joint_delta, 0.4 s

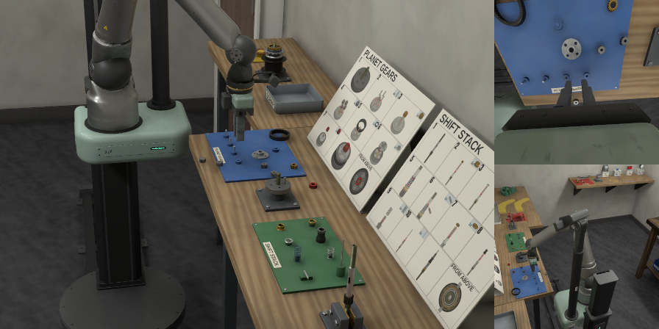R joints -15 18 36 119 -14 47 -31, 330 305 71, 0 0 -100, 100 1 0, 18. Torso joints 516. Base. Camera 2030 -78 865, -87 21 -45, 22 98 3

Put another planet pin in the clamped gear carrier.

R485494501555496454528500 B500500500
